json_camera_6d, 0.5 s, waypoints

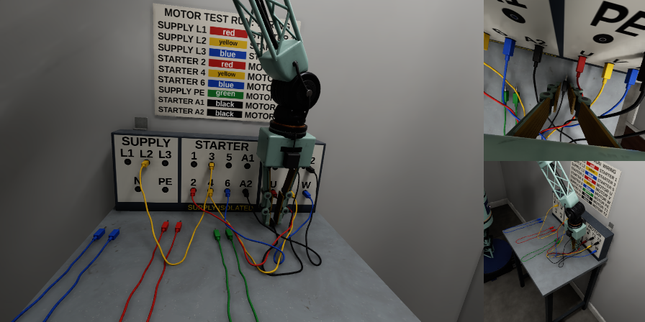R 85 151 673, -10 92 37, 97 2 23, 21. Base. Camera 337, 7 -97 -24
{"arm": {"position": [0.085, 0.151, 0.673], "rotation": [-0.203, -0.386, 0.900, 0.974, 0.016, 0.226], "gripper": 0.021}, "base": [0.000, 0.000, 0.000]}

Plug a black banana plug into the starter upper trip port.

{"arm": {"position": [0.085, 0.159, 0.676], "rotation": [-0.201, -0.386, 0.900, 0.975, 0.015, 0.224], "gripper": 0.021}, "base": [0.000, 0.000, 0.000]}
